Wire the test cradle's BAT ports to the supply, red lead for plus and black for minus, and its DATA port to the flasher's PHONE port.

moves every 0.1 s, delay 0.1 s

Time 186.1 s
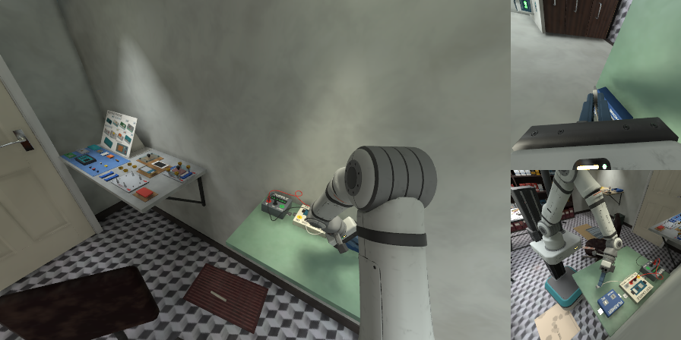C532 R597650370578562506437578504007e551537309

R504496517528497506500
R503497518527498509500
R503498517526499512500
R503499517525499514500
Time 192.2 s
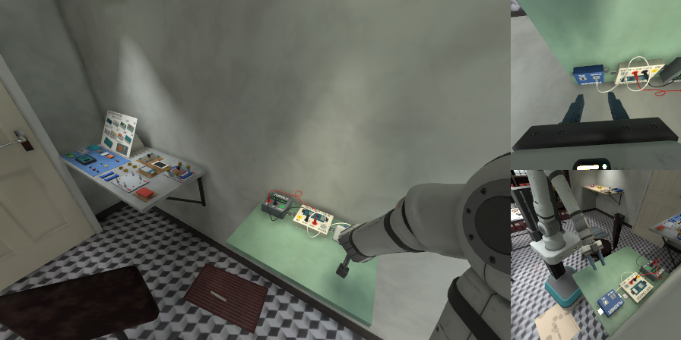C532 R580632361538570560416499554045e550519267

hold
R503503501
hold
hold
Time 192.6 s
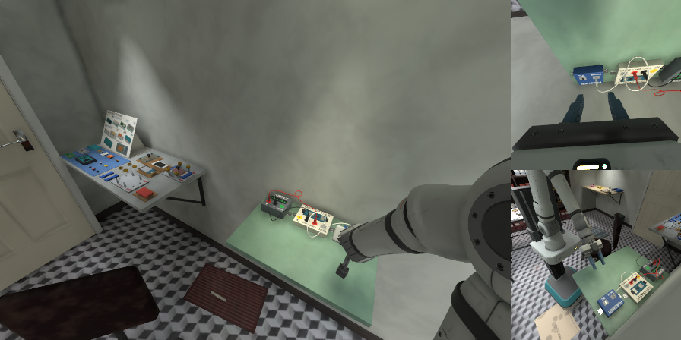C532 R580633361538570560416499554045e550519267

hold
hold
hold
hold
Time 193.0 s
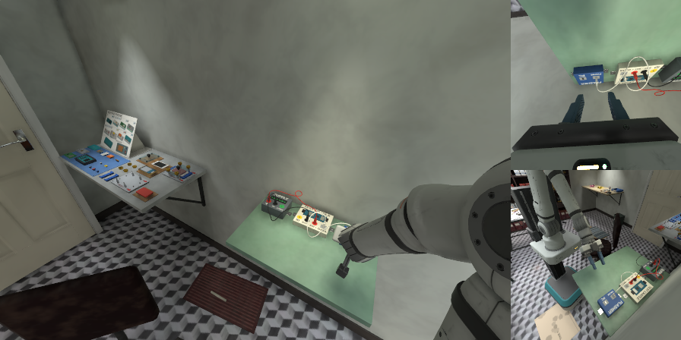C532 R580633361538570560416499554045e550519267

hold
hold
hold
hold
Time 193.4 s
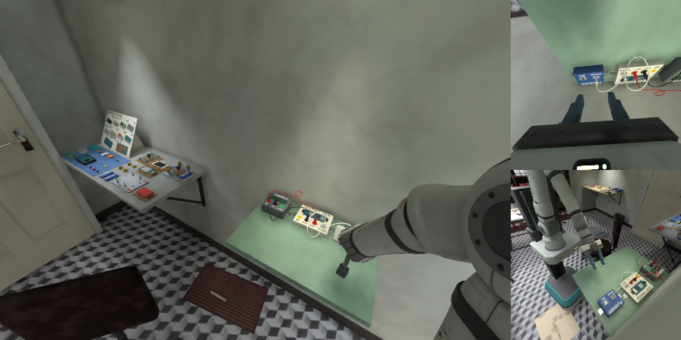C532 R580633361538570560416499554045e550519267

done
